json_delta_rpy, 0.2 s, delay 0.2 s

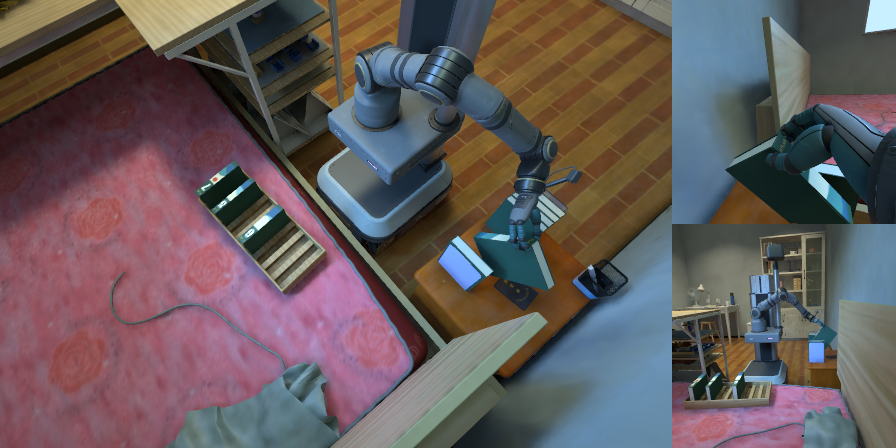R 85 554 374, 22 77 -59, 97 -15 18, 21, tips 13 22 104, 18 56 105, 3 56 106. Base. Camera 555 509 1135, -20 -35 -92, -77 64 -8

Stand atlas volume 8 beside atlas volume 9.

{"arm": {"position": {"x": -0.1, "y": 1.7, "z": -9.4}, "grip": 0.08}}
